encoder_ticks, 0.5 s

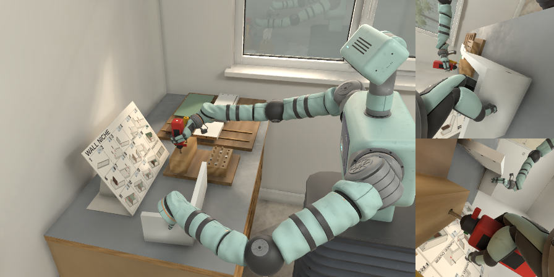R joints 60 32 -26 36 138 -60 -142, 730 -202 161, 90 26 -36, -25 97 7, 17, tips 14 8 104, 18 41 99, 4 34 89. L joints 55 45 -46 73 110 -64 -61, 598 180 87, 39 0 -92, 3 100 1, 11, tips 15 -25 104, 21 -49 105, 6 -48 105. Torso joints 274. Base. Camera 268 936 912, 22 -82 -52, -97 -25 -2
2733,2408,1753,2454,3614,1362,436,17,14,8,104,18,41,99,4,34,89,2672,2565,1523,2875,3296,1319,1356,11,15,-25,104,21,-49,105,6,-48,105,274,0,0,2048

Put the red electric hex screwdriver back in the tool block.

2739,2399,1761,2432,3610,1353,427,4,13,8,104,18,40,99,4,33,89,2671,2561,1524,2868,3297,1320,1348,0,20,-65,80,15,-27,93,3,-28,92,274,0,0,2048
